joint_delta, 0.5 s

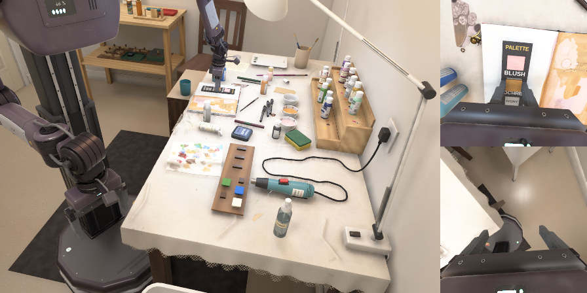R joints -9 0 -5 106 -11 -97 16, 403 -182 886, 0 0 -100, 0 -100 0, 110. L joints -16 76 -87 47 14 28 -51, 3 701 780, 0 1 -100, 54 -84 -1, 33. Torso joints 870. Base. Camera 907 -369 1491, -50 61 -61, 75 66 5

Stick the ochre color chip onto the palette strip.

R500500500500500500500500 L503495501492497504499495 B500500500
